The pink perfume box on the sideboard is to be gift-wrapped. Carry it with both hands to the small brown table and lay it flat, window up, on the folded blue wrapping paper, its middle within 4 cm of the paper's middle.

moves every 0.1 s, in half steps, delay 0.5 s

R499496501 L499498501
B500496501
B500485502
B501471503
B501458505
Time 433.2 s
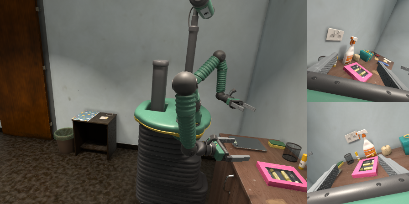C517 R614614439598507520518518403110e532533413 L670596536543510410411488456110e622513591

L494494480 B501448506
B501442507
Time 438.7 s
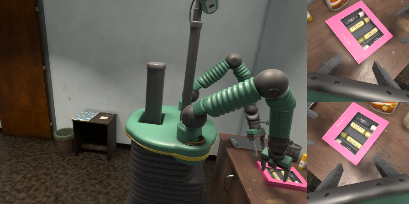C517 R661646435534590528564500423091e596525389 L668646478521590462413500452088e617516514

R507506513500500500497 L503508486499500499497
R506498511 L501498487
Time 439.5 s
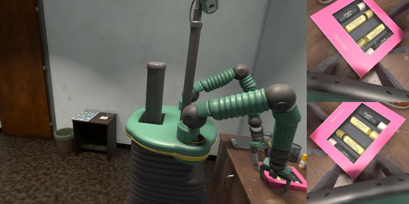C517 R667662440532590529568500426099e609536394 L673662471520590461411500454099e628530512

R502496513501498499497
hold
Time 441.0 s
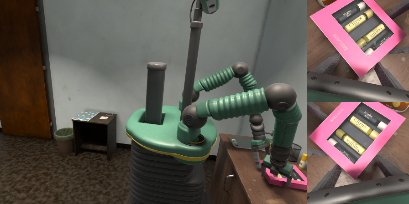C517 R668657440531591528567499426096e606534392 L673658471520591463411500453097e625526509

R475468517 L470470496
R482480516 L477482495
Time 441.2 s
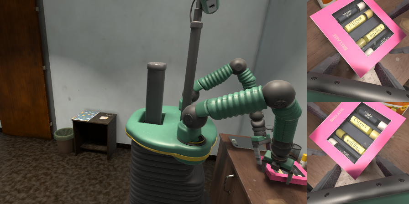C517 R667651440532591528568499426096e602531389 L672650471521591463412501453097e620521508

hold
hold
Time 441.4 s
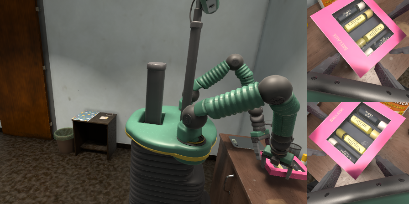C517 R664642440532590529569499427096e595526386 L669642471521590463412501452097e612513509

L494496492
hold
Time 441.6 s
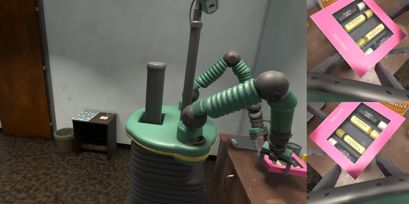C517 R661639441531590529569499427096e592524386 L666638472521590463412501452097e609511509

hold
B496502504
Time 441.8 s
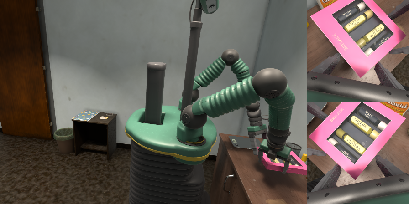C517 R659638441531591529569499427096e592523386 L664637472521590463412501452097e609510510

B490506511
B483510519
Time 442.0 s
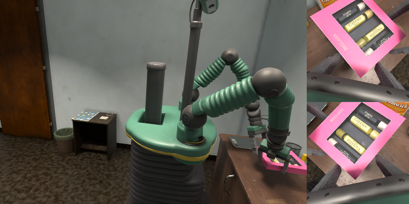C517 R659638441531591529569499427096e592523386 L664637472521590463412500452097e608510510

B476514527
B469518535
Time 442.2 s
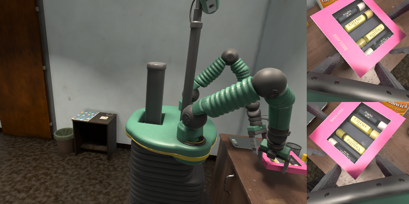C517 R659638441531591529569500427096e592523386 L664638472521590463412500452097e608510510

B463522542
B457525547
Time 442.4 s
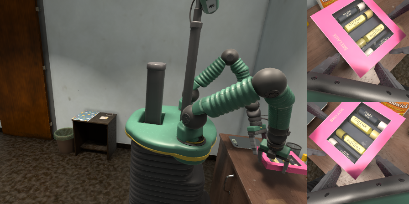C517 R659638442531591529569500428096e591523387 L664638473521590463413500451097e608510510

B452527553
B448529558
